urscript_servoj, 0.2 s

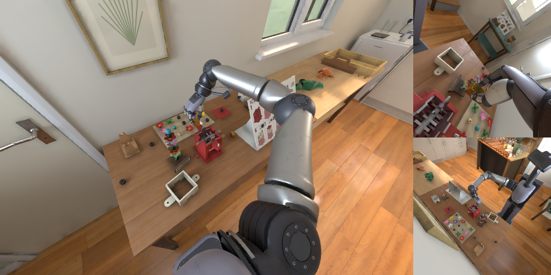R joints 116 60 64 77 -42 -82 -82, 498 -257 277, 2 -2 -100, -4 100 -2, 8, tips 13 24 104, 13 50 106, 5 38 53, -8 36 47. Torso joints 817. Base. Head -35 50. Camera 114 -47 686, 53 -37 -77, -57 -82 0
servoj([2.0305, 1.0525, 1.1100, 1.3399, -0.7291, -1.4394, -1.4228])
rq_move(231)
set_thumb([0.013, 0.024, 0.104])
set_index([0.013, 0.050, 0.106])
set_middle([0.005, 0.038, 0.053])
set_ring([-0.008, 0.036, 0.047])
set_torso([0.817])
set_base([0.000, 0.000, 0.0000])
set_head([-0.6100, 0.8715])

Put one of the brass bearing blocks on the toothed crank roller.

servoj([1.9245, 1.0769, 1.0628, 1.3254, -0.7415, -1.3279, -1.5041])
rq_move(255)
set_thumb([0.015, 0.039, 0.100])
set_index([0.016, 0.035, 0.100])
set_base([0.000, 0.000, -0.0004])
